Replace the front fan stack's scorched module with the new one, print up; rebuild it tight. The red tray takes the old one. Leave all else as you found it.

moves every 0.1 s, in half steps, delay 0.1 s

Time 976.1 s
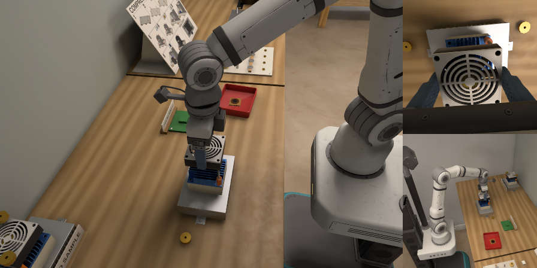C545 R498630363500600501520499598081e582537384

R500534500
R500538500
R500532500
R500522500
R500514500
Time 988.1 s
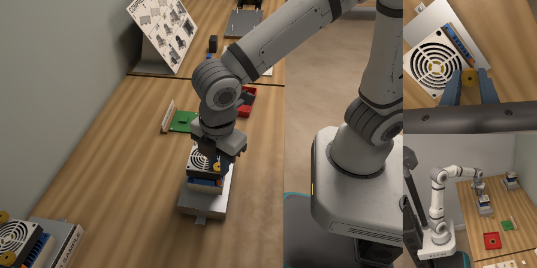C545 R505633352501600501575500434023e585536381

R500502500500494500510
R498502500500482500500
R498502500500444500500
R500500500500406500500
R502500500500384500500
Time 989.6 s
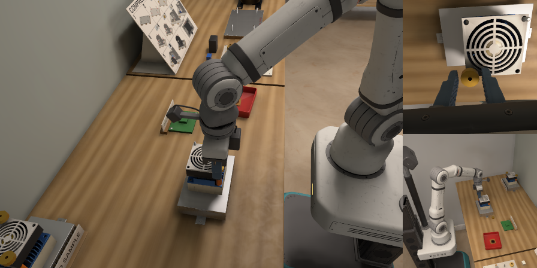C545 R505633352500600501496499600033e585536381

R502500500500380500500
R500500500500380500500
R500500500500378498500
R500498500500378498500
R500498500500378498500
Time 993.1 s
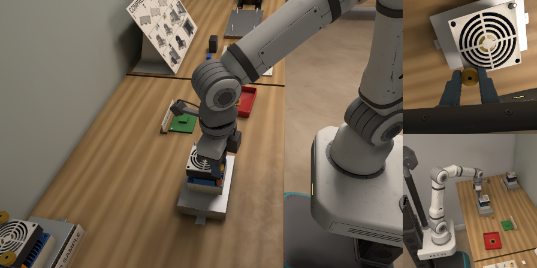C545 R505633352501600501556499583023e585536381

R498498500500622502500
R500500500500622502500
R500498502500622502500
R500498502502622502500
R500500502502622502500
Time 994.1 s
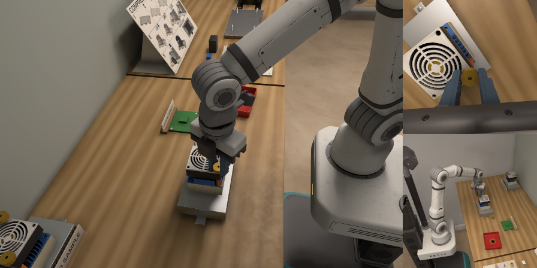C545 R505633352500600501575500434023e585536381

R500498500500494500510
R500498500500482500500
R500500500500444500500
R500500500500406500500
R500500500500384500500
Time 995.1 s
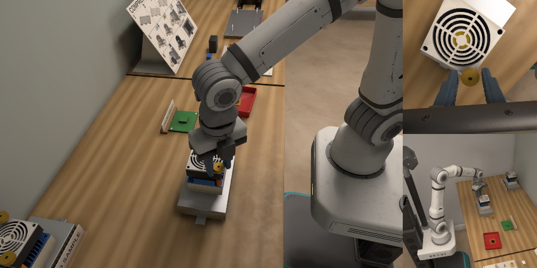C545 R505633352500600501579499562033e585536381

R500500500500378500500
R500500500500378500500
R500498500500378500500
R500498500500378498500
R500500500500380498500
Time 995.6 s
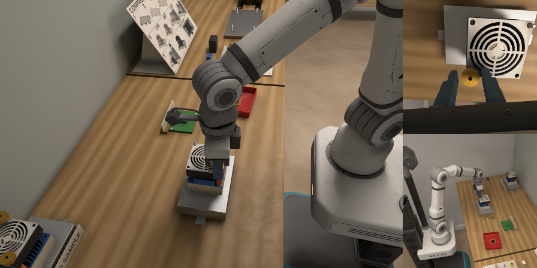C545 R505633352500600501485499599033e585536381

R500500500500380498500
R502500502500378500500
R502500500500378500500
R500500500500378500500
R498500500500378498500
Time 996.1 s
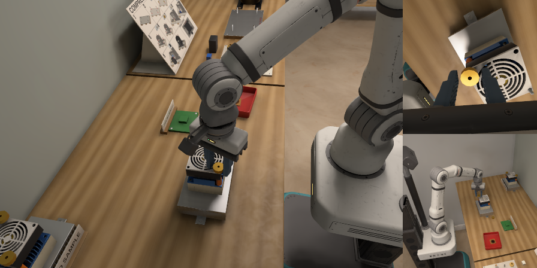C545 R505633352500600501407500537033e585536381

R500500500500378498500
R500500500500378500500
R500500500500378500500
R500498500500378500500
R500498500500380498500
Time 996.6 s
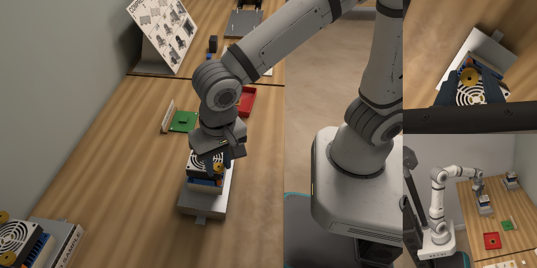C545 R505633352500600501422501438033e585536381

R502500500500380498500
R500500500500378500500
R500500500500386500485
R500498500500430500500
R500500500500486500500
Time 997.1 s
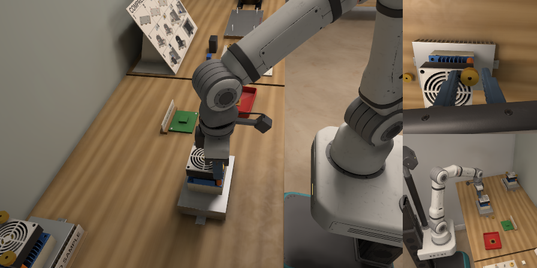C545 R505633352500600501502501400032e585536381

R500500500500550500500
R500500500500594500500
R500500500500618500500
R500500500500622502500
R500500500500622502500
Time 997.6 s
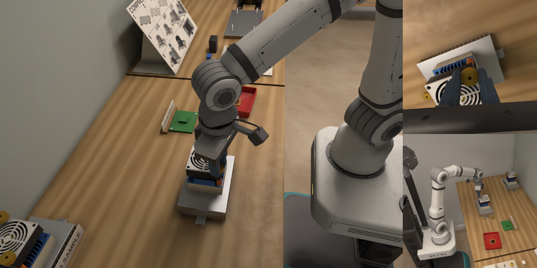C545 R505633352501600501443501418023e585536381

R500500500500622502500
R500500500500622502500
R500500500500622502500
R500500500500620502500
R500500500500622502500
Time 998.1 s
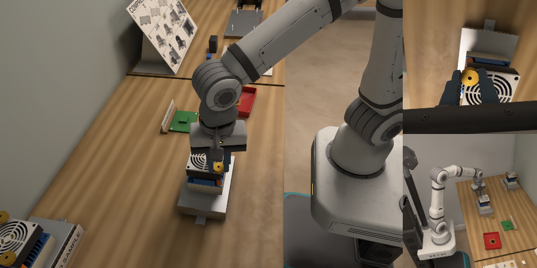C545 R505633352500600501402500518023e585536381

R500500500500622502500
R498500500500622502500
R498500500500622502500
R498500500500622502500
R498500500502622502500
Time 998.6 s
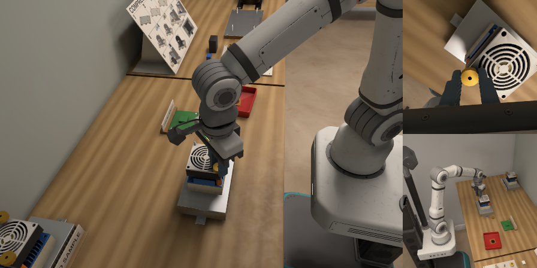C545 R505633352501600501467500594023e585536381

R498500500502622502500
R498500500502622502500
R498500500500620502500
R498500500500620502500
R498500500500622502500
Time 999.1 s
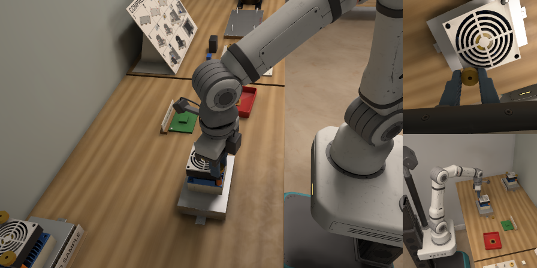C545 R505633352501600501564499576023e585536381

R498500500500622502500
R500500502500622502500
R500500502500622502500
R500500502502622502500
R500500502502622502500
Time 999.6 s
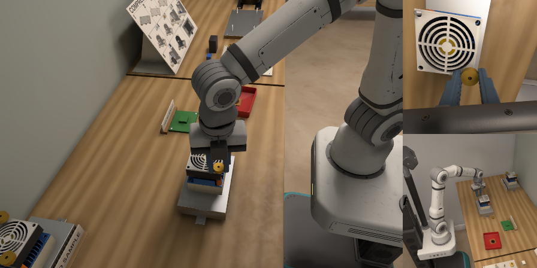C545 R505633352501600501598499482023e585536381

R500500502502614502500
R500500500500576502500
hold
hold
hold
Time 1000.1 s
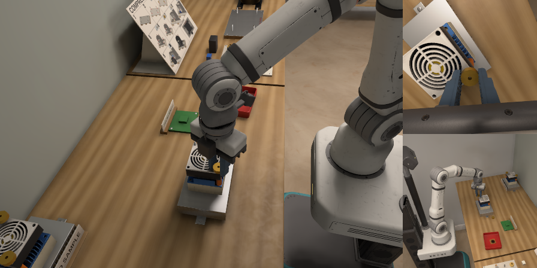C545 R505633352500600501575500434023e585536381

R500500500500494500510
R500500500500482500500
R500500500500444500500
R500500500500406500500
R500500500500384500500
R500500500500380500500
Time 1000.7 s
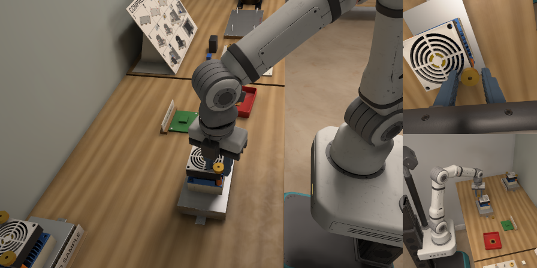C545 R505633352500600501596500473033e585536381

R500498500500378500500
R500498500500378498500
R500500500500378498500
R500500500500378498500
R500500500500378500500
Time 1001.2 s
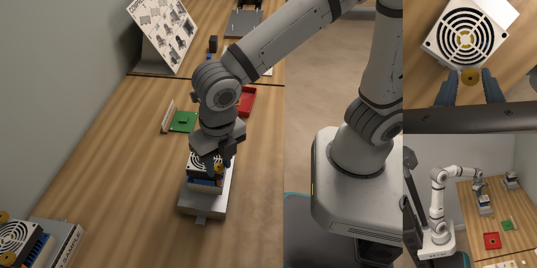C545 R505633352500600501579499562033e585536381

R500500500500378500500
R500500500500380500500
R500500500500380498500
R500500500500378498500
R500500500500378498500
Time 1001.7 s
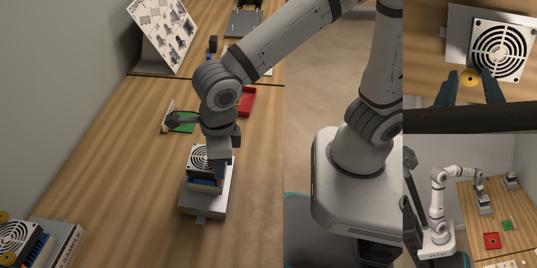C545 R505633352500600501476499597033e585536381

R500500500500378500500
R502498500500378500500
R502500500500378500500
R500500500500378498500
R498500500500378498500
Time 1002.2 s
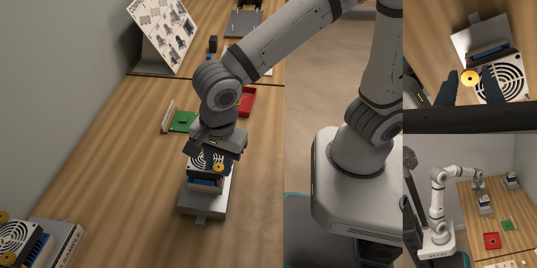C545 R505633352500600501404500527033e585536381

R500498500500378500500
R502500502500380500500
R502500502500380500500
R498500500500378498500
R498498500500378498500
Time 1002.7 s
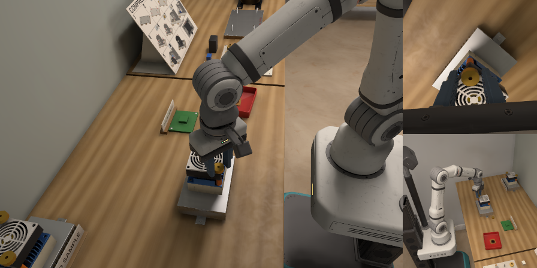C545 R505633352500600501428501431033e585536381

R500500500500378500500
R502500500500388500485
R502500500500430500500
R500498500500486500500
R498500500500548500500
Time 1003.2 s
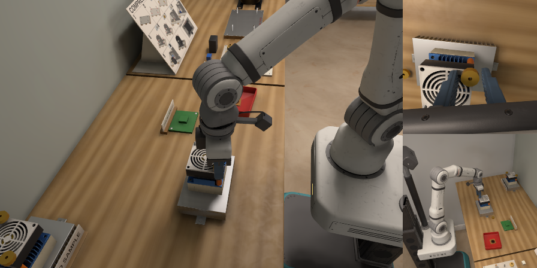C545 R505633352500600501503501400025e585536381

R500500500500594500500
R500500500500618500500
R500500500500622502500
R500500500500622502500
R500500500500622502500
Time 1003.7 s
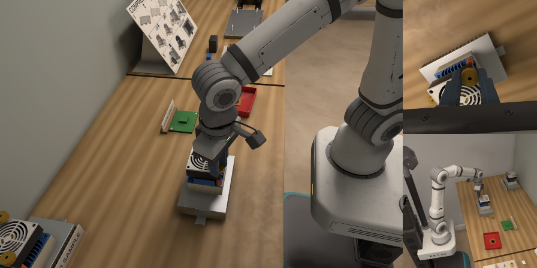C545 R505633352500600501428501431023e585536381

R500500500500622502500
R500500500500622502500
R500500500500622502500
R500500500500622502500
R500500500500622502500
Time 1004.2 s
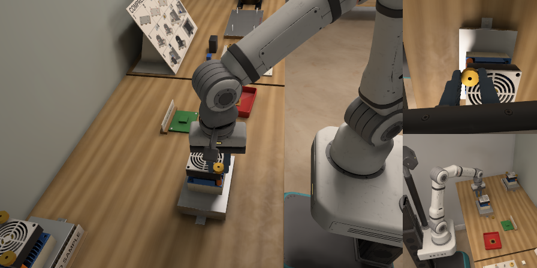C545 R505633352500600501402500518023e585536381

R500500500500622502500
R500500500500622502500
R500500500500620500500
R500500500500620500500
R500500500500622500500
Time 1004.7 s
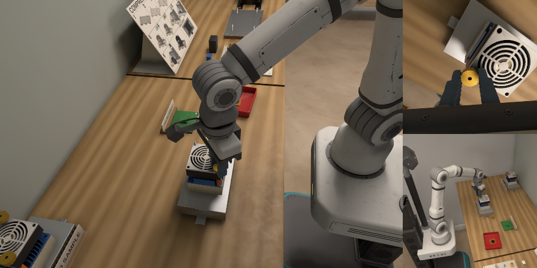C545 R505633352500600501476500597023e585536381

R500500500502622502500
R500500500502622502500
R500500500500622502500
R500500500500622500500
R500500500500622502500
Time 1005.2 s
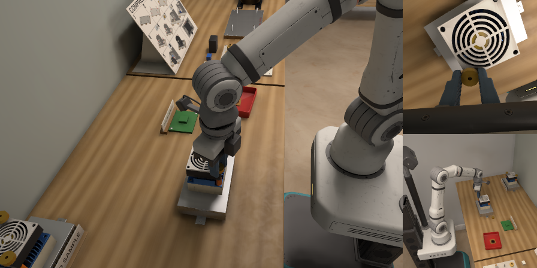C545 R505633352500600501572499569023e585536381

R500500500500622502500
R500500500500622502500
R500500500500622502500
R500500500500622502500
R500500500500614502500
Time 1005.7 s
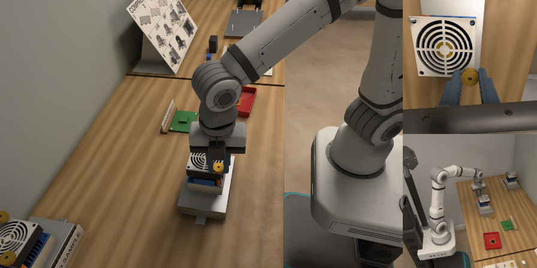C545 R505633352501600501596500472023e585536381

R500500500500576502500
hold
hold
hold
R500500500502494500510
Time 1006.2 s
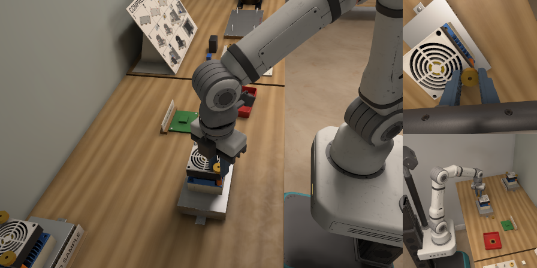C545 R505633352500600500575500434023e585536381

R500500500502482500500
R500500500500444500500
R500500500500406500500
R500498500500384500500
R500498500500380500500
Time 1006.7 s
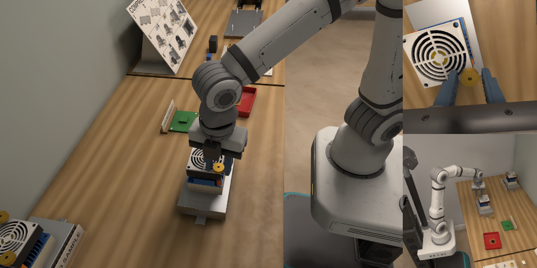C545 R505633352500600501596500473033e585536381

R500500500500378498500
R500500500500378498500
R500500500500378498500
R500500500500378500500
R500500502500378500500
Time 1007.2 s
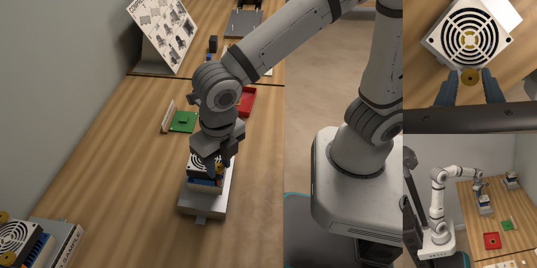C545 R505633352500600501564499577033e585536381

R500500500500378498500
R500498500500378498500
R500500500500378498500
R500500500500378500500
R500500500500380498500
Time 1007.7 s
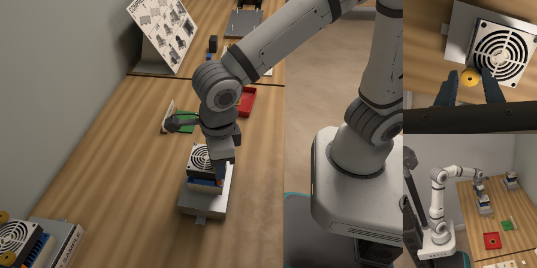C545 R505633352500600501465499594033e585536381

R500498500500380498500
R500500500500378498500
R500500500500378500500
R500500500500378500500
R500500500500378500500
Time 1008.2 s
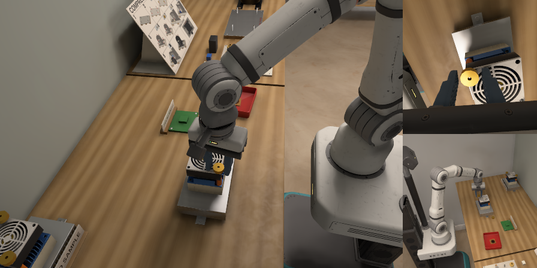C545 R505633352500600501401500517033e585536381

R500500500500378498500
R500500500500378498500
R500500500500378498500
R500500500500378500500
R500498500500380500500
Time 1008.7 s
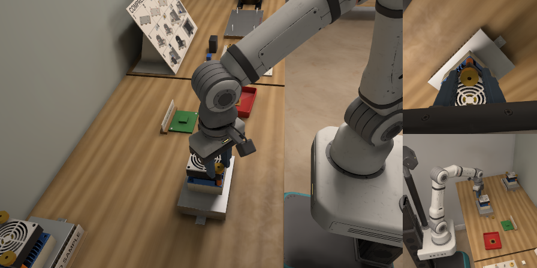C545 R505633352500600501436501423033e584536381

R500498500500380500500
R500500500500388498467
R500500500500430498500
R500500500500486500500
R502500500500548502500
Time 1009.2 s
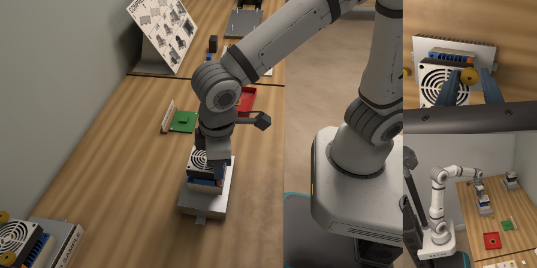C545 R505633352500600501501501400024e585536381

R502500500500594502500
R502500500500618500500
R502500500500622500500
R500500500500622502500
R500500498500622502500
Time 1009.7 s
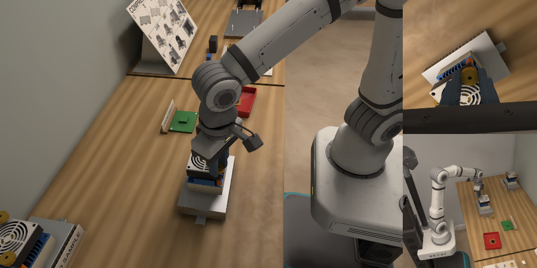C545 R505633352500600501421501439023e585536381

R500500498500622502500
R500500498500622502500
R500500498500622502500
R500500498500622502500
R498500498500622502500
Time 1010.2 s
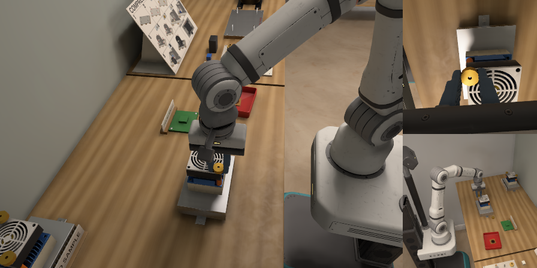C545 R505633352501600501407500538023e585536381

R498500498500622502500
R498500500500622502500
R498500500499622504500
R498500500501622504500
R498500500502618502500
